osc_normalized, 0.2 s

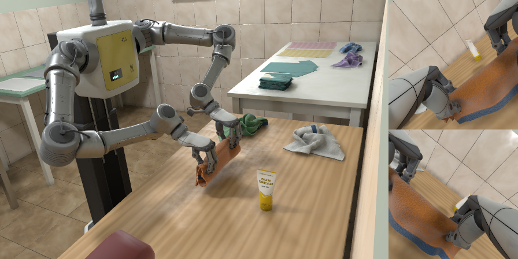R 612 -193 93, 20 1 -98, 98 5 20, 11, tips 15 29 134, 26 56 136, 7 57 138, -11 54 133. L 622 -13 93, 20 -3 -98, -97 15 -20, 10, tips 15 -29 135, 27 -55 136, 8 -55 137, -11 -54 132. Base. Camera 1066 -1055 686, -46 79 -42, 88 46 -9

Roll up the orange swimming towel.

[-0.022, -0.211, 0.010, 0.005, -0.078, 0.007, 1.00, 0.000, 0.000, 0.000, 0.000, 0.000, 0.000, 0.000, 0.000, 0.000, 0.000, 0.000, 0.000, -0.025, -0.207, 0.012, -0.008, -0.083, 0.002, 0.99, 0.001, -0.006, -0.005, 0.000, 0.000, 0.000, 0.000, 0.000, 0.000, 0.000, 0.000, 0.000, 0.000, 0.000, 0.000]
